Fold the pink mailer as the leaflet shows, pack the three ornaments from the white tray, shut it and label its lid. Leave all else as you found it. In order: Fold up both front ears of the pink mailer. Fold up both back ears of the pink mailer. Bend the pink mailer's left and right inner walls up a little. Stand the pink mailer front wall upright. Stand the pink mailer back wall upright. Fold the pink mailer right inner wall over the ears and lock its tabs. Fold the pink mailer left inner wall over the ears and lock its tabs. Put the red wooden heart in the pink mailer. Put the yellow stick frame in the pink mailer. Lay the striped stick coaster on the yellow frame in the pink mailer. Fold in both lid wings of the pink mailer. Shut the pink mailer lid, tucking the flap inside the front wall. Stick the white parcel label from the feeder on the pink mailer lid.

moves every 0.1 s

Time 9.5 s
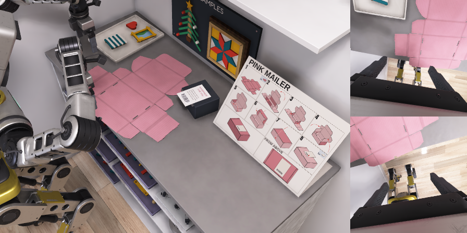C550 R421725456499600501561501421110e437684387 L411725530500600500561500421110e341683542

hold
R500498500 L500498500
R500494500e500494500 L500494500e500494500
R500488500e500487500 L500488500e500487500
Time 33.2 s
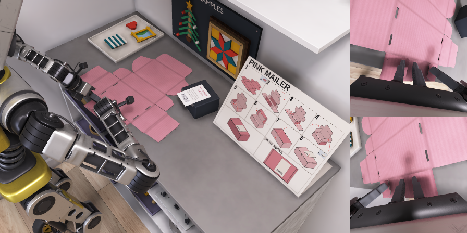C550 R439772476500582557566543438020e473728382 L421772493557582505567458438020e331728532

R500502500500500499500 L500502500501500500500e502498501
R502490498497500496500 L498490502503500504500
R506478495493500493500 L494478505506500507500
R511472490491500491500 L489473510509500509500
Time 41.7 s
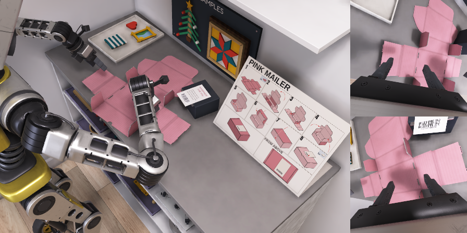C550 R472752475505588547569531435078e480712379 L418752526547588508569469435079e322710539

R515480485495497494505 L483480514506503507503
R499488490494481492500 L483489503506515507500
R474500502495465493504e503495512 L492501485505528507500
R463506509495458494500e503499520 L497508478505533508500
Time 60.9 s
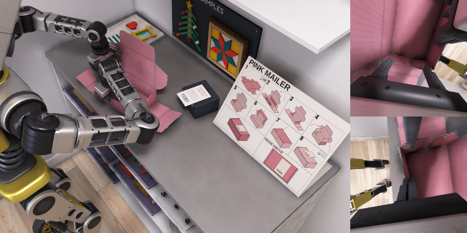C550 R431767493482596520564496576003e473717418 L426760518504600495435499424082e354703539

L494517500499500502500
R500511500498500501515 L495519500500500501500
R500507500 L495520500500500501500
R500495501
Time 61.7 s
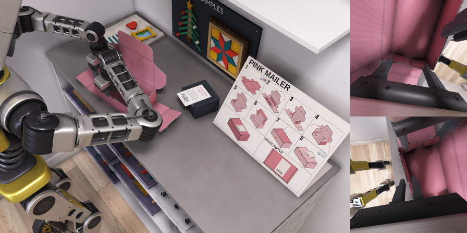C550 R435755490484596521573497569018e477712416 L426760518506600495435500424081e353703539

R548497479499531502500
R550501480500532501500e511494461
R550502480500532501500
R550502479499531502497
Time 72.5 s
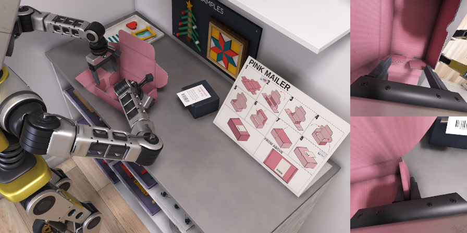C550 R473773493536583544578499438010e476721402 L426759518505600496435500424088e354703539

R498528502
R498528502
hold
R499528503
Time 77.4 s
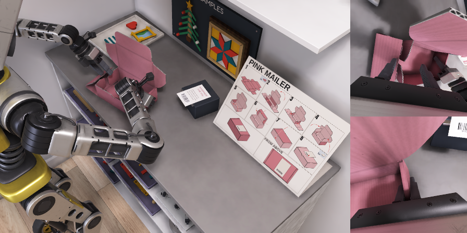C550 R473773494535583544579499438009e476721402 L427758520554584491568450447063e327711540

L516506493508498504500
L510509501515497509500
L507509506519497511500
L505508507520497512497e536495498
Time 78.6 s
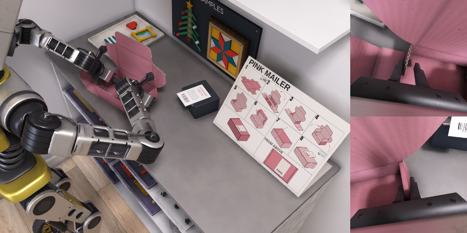C550 R473773494535583544579499438009e476721402 L432771525535584542579498438030e350715536

L496504505
L499503502500500500492
L500502500
hold
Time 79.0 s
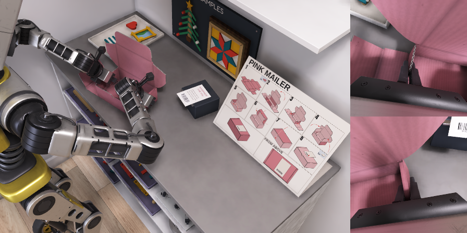C550 R473773494535583544579499438009e476721402 L430772526535583544579499438005e348715536

L500502500
L500503500
L500507500
L500512500
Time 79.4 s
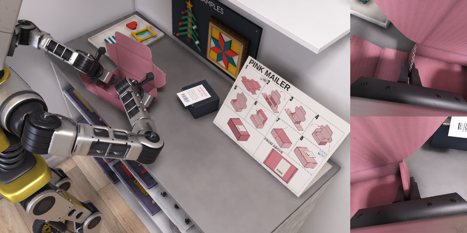C550 R473773494535583544579499438009e476721402 L430773527535583544579499438005e348716536

L500516500
L499519498e502505497
L498521497
L497523497
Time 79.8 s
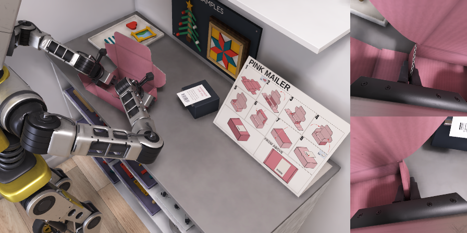C550 R473773494535583544579499439009e476721403 L431775527536583544579499438005e349716536

L498523497500500501497
L498522497500500501509
L498517497
L498512497499500500512
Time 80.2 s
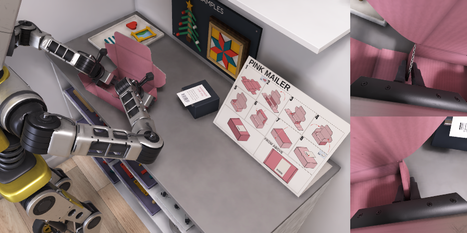C550 R473773494535583544579499439009e476721402 L431775527534583543579500438015e349716536

R499509500 L498505498
L497499498
R499509500 L498496498
L500495499
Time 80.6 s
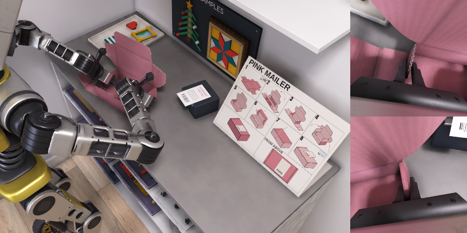C550 R473773494534583544579499439009e476721402 L430774526534584543579499438015e349716536

L501496500
hold
hold
hold
L501499501500500500511
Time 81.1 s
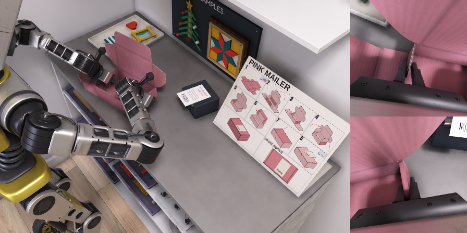C550 R473773494535583544579499439009e476721402 L430773526535583544579499439015e349716536

L502494500500499500514
L500477498e502489504
L497461496499500500504e500481507
R499508500 L493456498497501500500e493478509
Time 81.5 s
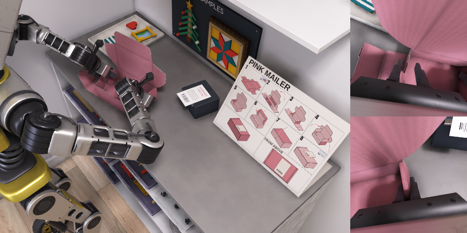C550 R473773494535583544579499439009e476721402 L429760525535583543579498439033e349711538

R500507500 L488461501493501499500
R505506496 L477479508485502498500
R510506492 L467498515477503497500
R515506489 L463508517473503496500
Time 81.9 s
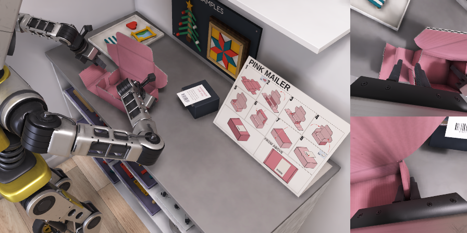C550 R475773493534583544579501439009e477720401 L417753529539590518577479439033e332705542

R516507487499500500500 L467509516474503496500
R516507487 L481506510484502497500
R516507488
R511508492 L500502500
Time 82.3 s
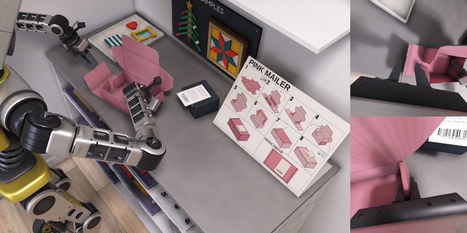C550 R480773488534583545579501439009e478719395 L410755533543590500574465443033e315703540

R506509495
R503510497 L500501501
hold
R503510497499500500500
hold
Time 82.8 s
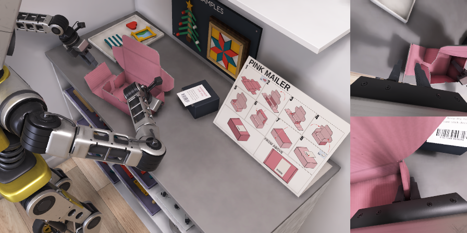C550 R480773488534583545579501439009e478719395 L410755533542591500574465443033e315703540

L502500498500500501491
L507498487502500506500
L512496475504501512488
L515498469505501515500
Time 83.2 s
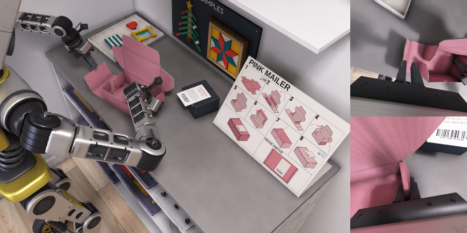C550 R480773488534583545579501439009e478719395 L413754527534594502577474441012e324704541

L515500468505501516488e555498503
L515504468505501516500
L514510471505501514500
L510526481503500509500
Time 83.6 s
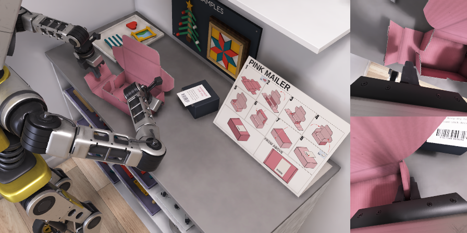C550 R480773488534583545579501439009e478719395 L419756513512599510579497439000e348704540

L507537493501500504500
L514527498
L525510498
L528501492
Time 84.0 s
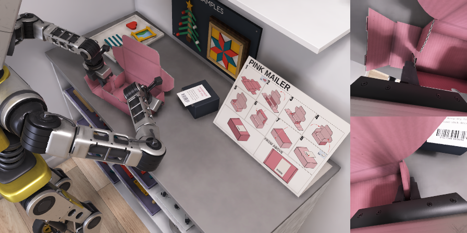C550 R480773488534583545579501439009e478719395 L425766511508599511579500439000e356709536

L525500485
L519500478
L512500476
L505496485e510497496
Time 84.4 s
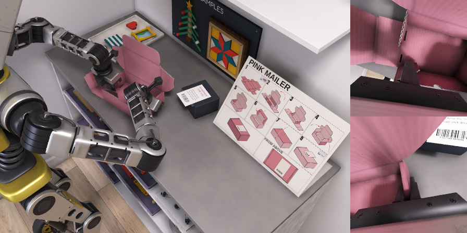C550 R480773488533583545579501439009e478719395 L433766502508599511579500439000e366711532

L501492498
L498486510
L496481518
L494478518
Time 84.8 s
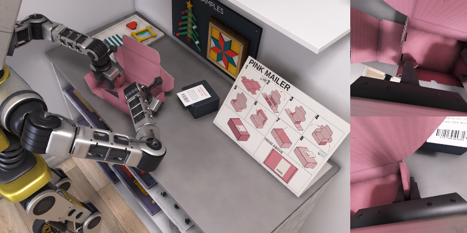C550 R480773488533583545579501439009e478719395 L432760505509599511579500439000e365707534

L491478517500500500510
L485485522499499495500
L478495529497499491509
L474499532496500489500
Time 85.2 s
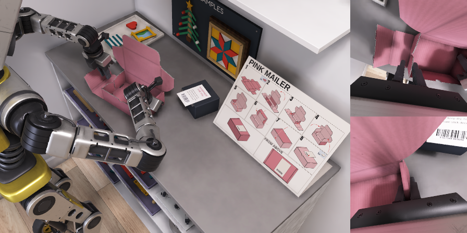C550 R480773488534583545579501439009e478719395 L425753515516598509580493440020e351704539

L474499532497500489509
L475499531497499489500e443496504
L476500530497499490506e446493500
L481505524497499492500
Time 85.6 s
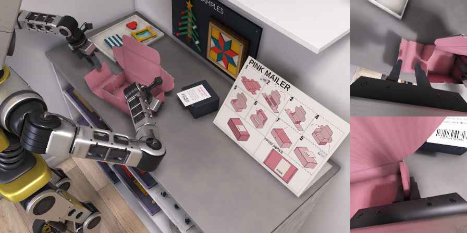C550 R481773488534583545579501439009e478719395 L414752528532595504577476441035e326703542

L488510517498500494500
L493510511499500496500
L496507507499500497500
L499504504
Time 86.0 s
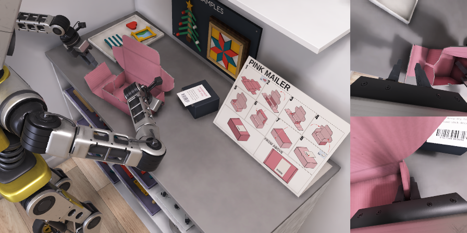C550 R481773488534583545579501439009e478719395 L409756534539592502575469442035e316703540

hold
hold
hold
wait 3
L501500499
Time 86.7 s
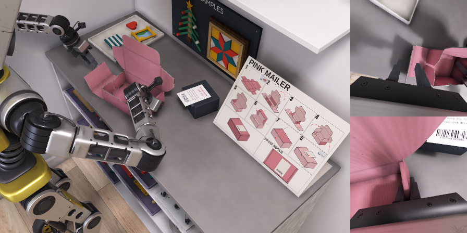C550 R481773488534583545579501439009e478719395 L409756534540592502575469442035e316703540

hold
hold
hold
L506511497499499499500
L511521493498499498500
